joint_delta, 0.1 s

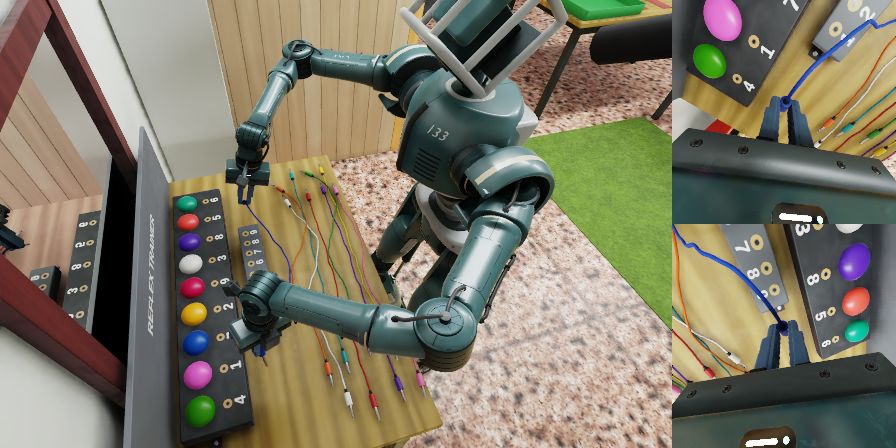R joints 89 40 -101 97 -104 71 -24, 528 -174 149, 24 1 -97, 97 -11 24, 12. L joints 88 45 -98 84 -96 75 -30, 555 264 150, 14 1 -99, -93 -34 -13, 12. Torso joints 441. Base. Camera 511 611 930, -20 -61 -76, -96 29 2

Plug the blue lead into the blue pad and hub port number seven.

R484504532500520460546488 L482486534464533453500488 B500500500
